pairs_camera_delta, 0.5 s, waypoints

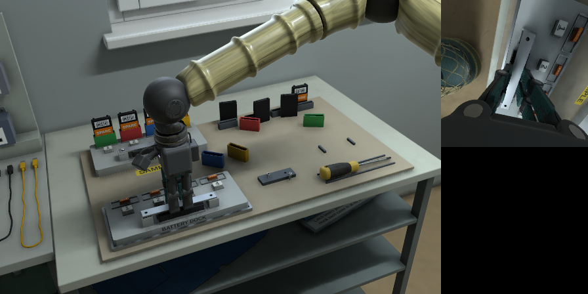R -88 109 941, 4 84 54, -35 -49 80, 19. Base. Camera 667, -5 -84 -54

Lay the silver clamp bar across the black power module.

position x=+0 y=+2 z=+4 rotation rx=-0.1 ry=-0.6 rz=-0.8 grip=-19 | base forward=+0 left=+0 turn_left=+0.0
